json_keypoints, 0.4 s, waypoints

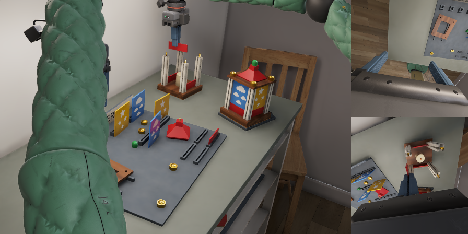R 950 -424 210, -9 0 -100, -4 -100 0, 2. L 687 362 340, 0 0 -100, 0 -100 0, 110. Base. Camera 216 852 709, 42 -77 -48, -85 -52 8
{"right": {"points": [960.6, -424.5, 329.2, 950.4, -412.8, 209.6, 949.5, -435.2, 209.6]}, "left": {"points": [687.6, 361.9, 459.6, 687.4, 297.1, 339.5, 687.3, 427.1, 339.7]}, "base": [0.0, 0.0, 0.000]}

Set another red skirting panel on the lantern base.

{"right": {"points": [969.1, -433.2, 310.5, 959.3, -421.9, 191.0, 957.2, -442.2, 191.0]}, "left": {"points": [687.0, 361.6, 460.1, 686.9, 296.8, 340.0, 686.8, 426.8, 340.1]}}
